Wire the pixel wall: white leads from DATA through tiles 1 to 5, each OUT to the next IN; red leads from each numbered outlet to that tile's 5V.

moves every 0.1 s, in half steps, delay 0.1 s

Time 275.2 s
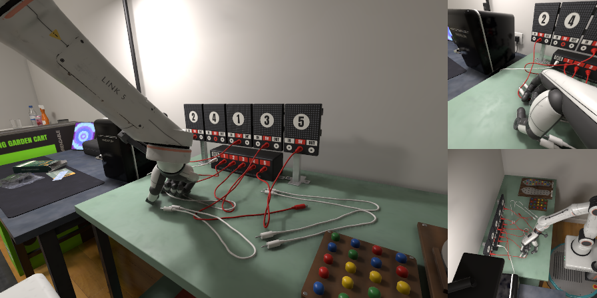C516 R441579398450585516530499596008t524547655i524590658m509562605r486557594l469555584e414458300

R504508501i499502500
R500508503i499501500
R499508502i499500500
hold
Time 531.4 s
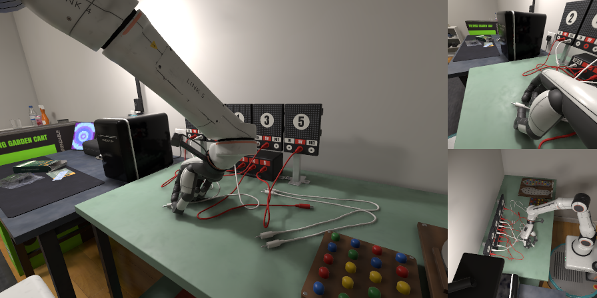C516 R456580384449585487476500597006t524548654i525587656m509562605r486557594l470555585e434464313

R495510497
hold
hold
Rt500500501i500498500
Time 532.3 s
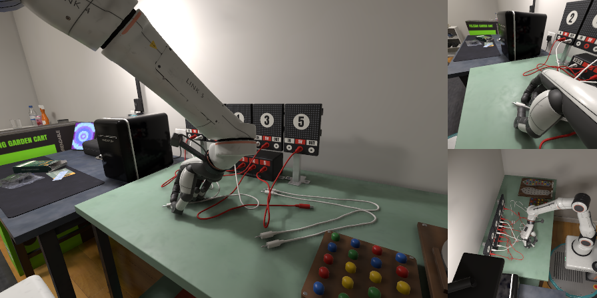C516 R455580384449585487476500597002t525550654i526584657m509562605r486557594l469555584e434464313

Rt499502500i500495500
Rt499503500i500495500
Rt499499500i500499500
Rt500503499i501497498m500500498r500500498l501501499
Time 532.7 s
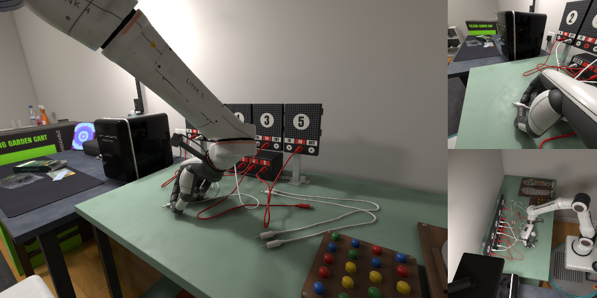C516 R455580384449585487476500597000t525551654i526580657m509562605r486557594l469555584e434464313

R496508499t500506498i501494497m500499495r500500496l501501496
Rt500508497i501492496r500500496l502501496
Rm500500495r500500496l501501496
Rt500507498i501494497m500500495r500500496l501501496
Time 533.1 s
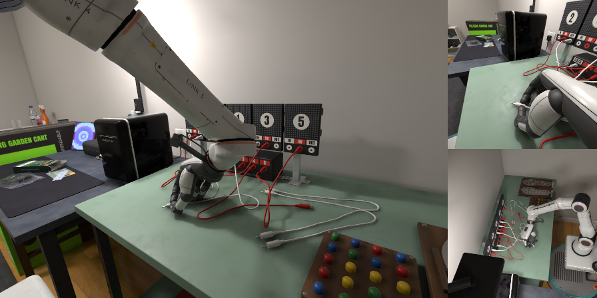C516 R455581384449585487476500597000t525552654i526578656m509561601r486557590l470556581e435464313

Ri501493497r500500496
Rm500500496r500501496l500501497
Rm500500496r500501496l500501497
hold
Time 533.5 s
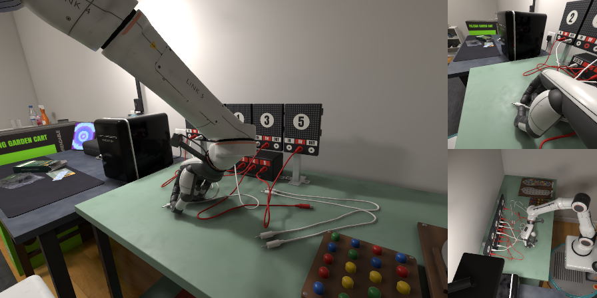C516 R455581384449585487476500597000t525552654i526578656m509561596r486557586l470557577e435464313

R496504499t500508497m500501496r499501496l500501497
R496498499
R496488499
R496476499t500507498i501494497m500502498r500502499l500501499
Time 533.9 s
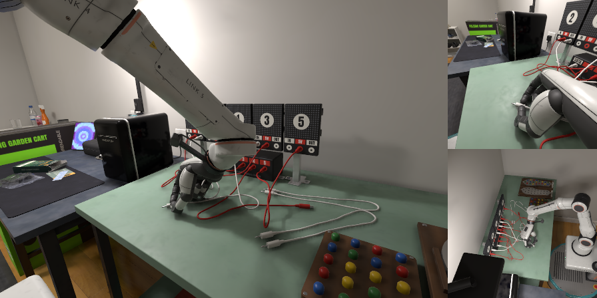C516 R455580384449585487476500597000t525552654i526578656m509562592r486558582l469559574e434464313

R494458501501504498500t500504498i501496498r500502499
R493448503501510496500t500503499i500497499m500501499r500502499
R490448510504522491500m500500501r500501500l501499501
R486452520508534486500t501504498i501496498
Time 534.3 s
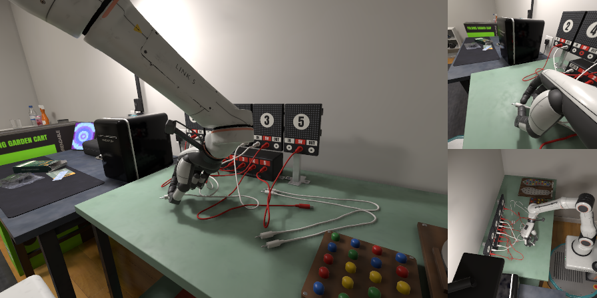C516 R454572384449586489479500598000t524552654i526578656m509564589r486560580l469560573e428461309

R482460529511544481500t501505498i501495497l501500500
R482464536514548478500t501506498i501494497m500500499r499501499
R480468538516548477500t501507497
R482470539516546477500t501508497i502493497
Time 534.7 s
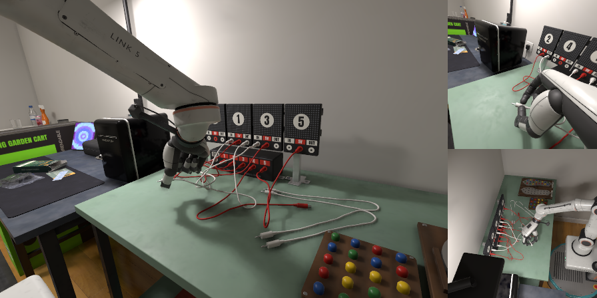C516 R452564390458591507505495600000t524552654i526578656m509564590r486560580l469559573e409457294

R481472540516544477500i502492496
R481474540517542480500l500500499
R481476540517538483500t501509496
R481476543515536486500
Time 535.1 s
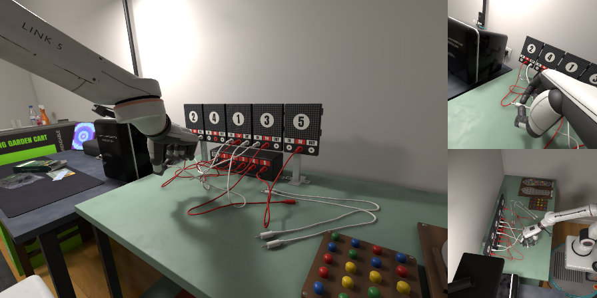C516 R450557401482594530539479590000t525552655i527578657m509564589r485561580l469560573e396459278

R482478546513536489500
R481480548511534491500
R481480548509534491500
R481478548507536493500
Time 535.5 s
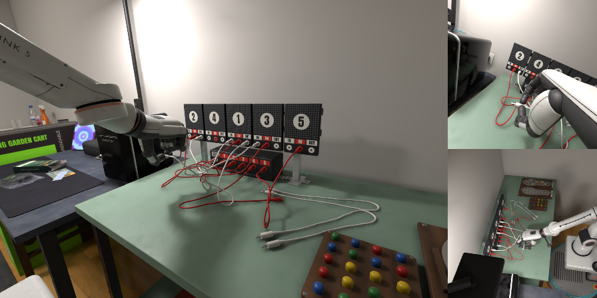C516 R448552411499591542558467574000t525552655i527578657m509564589r485561579l468560572e400460272

R481482548506538495500
R481488550505540493500
R483490552503542495500
R482492553503544495500
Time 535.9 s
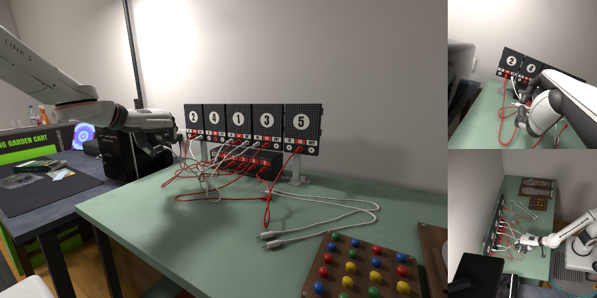C516 R446547421516588544575460553000t525552655i527578657m509564589r485561579l468560572e407458282

R483494552505548496500
R483496552507552497500
R483498552508554499500
R484498550510556500500
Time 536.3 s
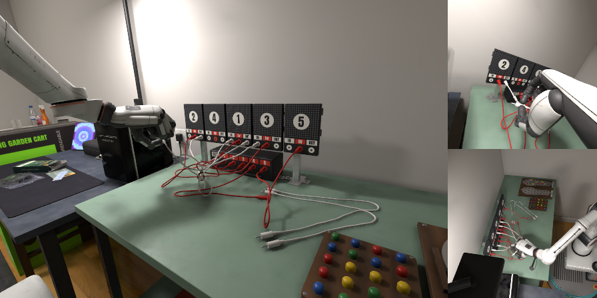C516 R443545431533586539588457521000t525552655i527578657m509564589r485561579l468560572e405458306

R486500547513556502500
R487504542515556506500
R489504539519554508500
R491506540517552510500
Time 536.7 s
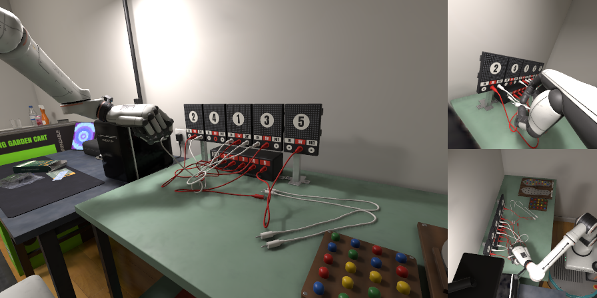C516 R441544440545584530589460480000t525552655i527578657m509564589r485561579l468560572e399466331

R500508542517546510500
R509514549516536509500
R529518560510522507500
R541520566505510503500
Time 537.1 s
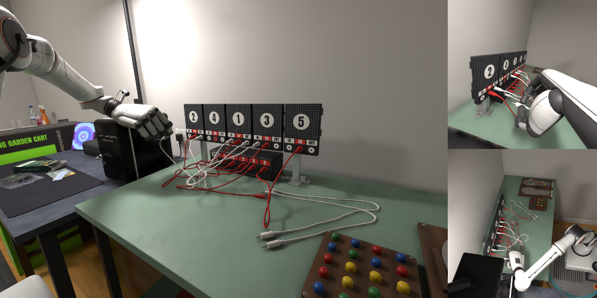C516 R441545448548584525579471445000t525553655i527578657m509564589r485561579l468560572e397479350

R545520564
R540520558
R530520544
R519518528
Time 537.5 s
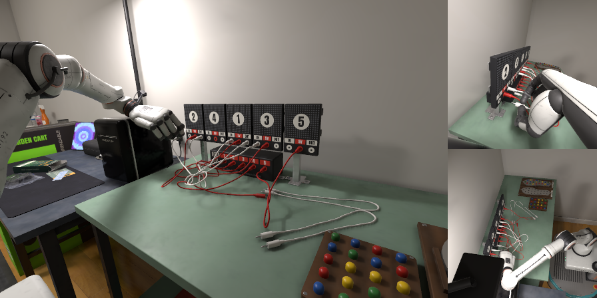C516 R448549460546585524577475441000t525553655i527578657m509564589r485561579l468560572e400490361

R508512516
hold
hold
hold
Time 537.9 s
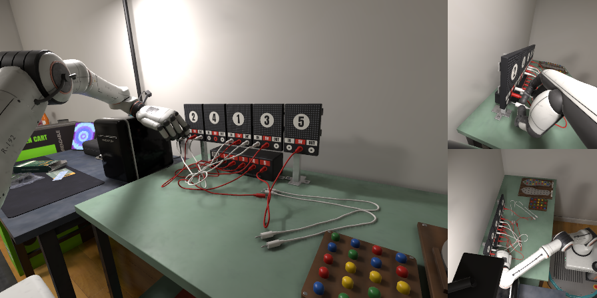C516 R452551465544586526579477443000t525553655i527578657m509564589r485561579l468560572e401492363

hold
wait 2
R499504504495508494500
R501504508490510497500
R503502510488510499500
